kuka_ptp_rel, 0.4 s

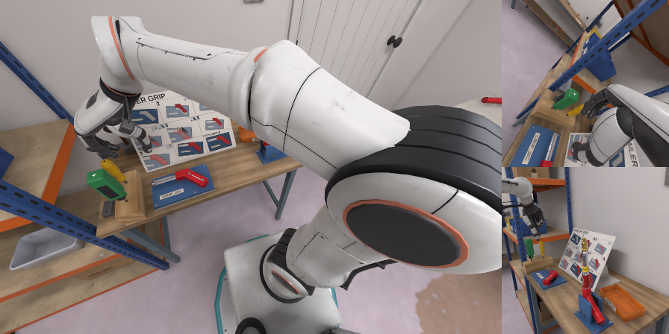R joints -35 -9 102 7 61 -75, 446 363 261, 24 -1 -97, 16 99 3, 67, tips 22 24 176, 34 111 178, 9 112 178, -14 57 93, -30 55 84. Torso joints 315. Base. Camera 13 135 615, 59 -18 -78, -29 -96 0

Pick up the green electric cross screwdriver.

PTP_REL {A1 -8.50, A2 4.00, A3 -4.36, A4 -1.10, A5 -1.40, A6 -3.39}
GRIP(42.1)
SET_thumb({thumb_x 0.3, thumb_y 9.0, thumb_z -1.5})
SET_index({index_x -0.2, index_y -6.8, index_z -1.0})
SET_middle({middle_x 0.0, middle_y -6.0, middle_z -0.2})
SET_ring({ring_x 0.1, ring_y -0.1, ring_z -1.8})
SET_little({little_x -0.4, little_y 0.1, little_z -1.2})
